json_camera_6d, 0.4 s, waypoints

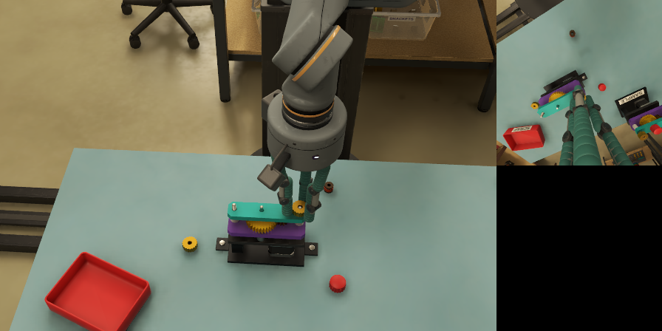R 78 60 918, 2 64 77, 98 -15 10, 24. Base. Camera 857, -2 -65 -76
{"arm": {"position": [0.078, 0.060, 0.918], "rotation": [-0.179, -0.751, 0.636, 0.984, -0.150, 0.100], "gripper": 0.024}, "base": [0.000, 0.000, 0.000]}

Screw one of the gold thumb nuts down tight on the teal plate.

{"arm": {"position": [0.079, 0.059, 0.916], "rotation": [-0.178, -0.749, 0.639, 0.984, -0.153, 0.095], "gripper": 0.035}, "base": [0.000, 0.000, 0.000]}
